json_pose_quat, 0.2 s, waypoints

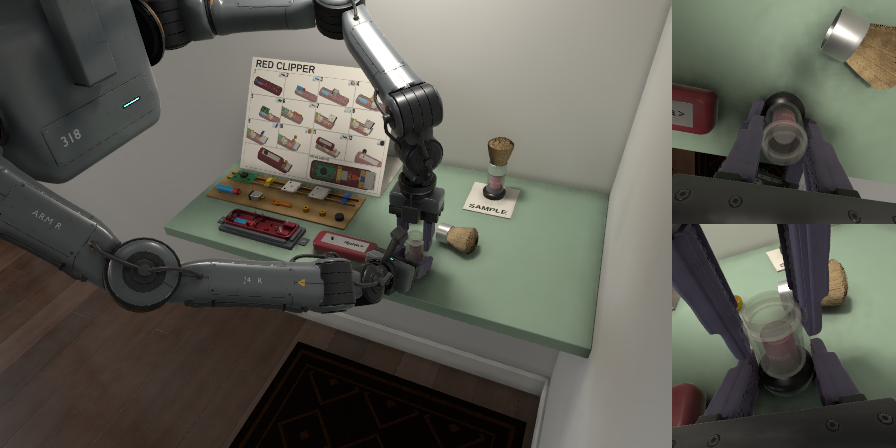R 562 225 21, 17 90 -41, 98 -19 -1, 52. L 563 229 67, 0 -1 -100, 100 2 0, 40. Camera 802 -512 732, -39 68 -62, 90 44 -8
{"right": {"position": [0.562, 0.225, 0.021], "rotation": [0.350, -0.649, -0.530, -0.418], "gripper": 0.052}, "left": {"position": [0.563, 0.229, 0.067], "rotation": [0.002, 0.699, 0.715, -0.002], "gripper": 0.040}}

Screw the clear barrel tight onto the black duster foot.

{"right": {"position": [0.562, 0.226, 0.021], "rotation": [0.350, -0.648, -0.531, -0.418], "gripper": 0.042}, "left": {"position": [0.564, 0.229, 0.067], "rotation": [0.002, 0.856, 0.517, -0.002], "gripper": 0.036}}
